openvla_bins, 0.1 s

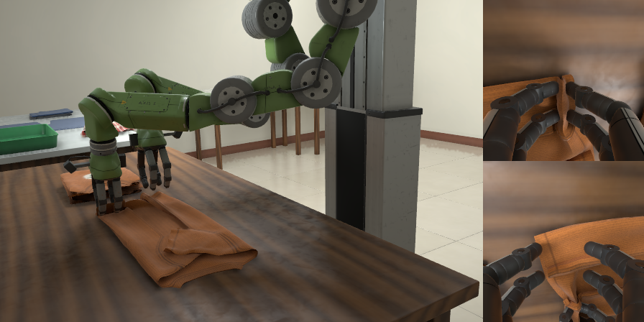R -227 57 1174, 11 99 9, 49 3 -87, 46, tips 18 -31 147, 18 31 147, -18 31 147, -18 -31 147. L -329 113 1097, -5 91 40, -45 -38 81, 3, tips 18 8 147, 18 -12 146, -18 -10 147, -18 10 147. Base. Camera 1156, -5 -97 -24

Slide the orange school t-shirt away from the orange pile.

128 130 127 132 127 129 93 128 128 128 128 128 128 128 128 128 128 128 128 128 128 128 133 127 131 0 128 128 128 128 128 128 128 128 128 128 128 128 128 128 128
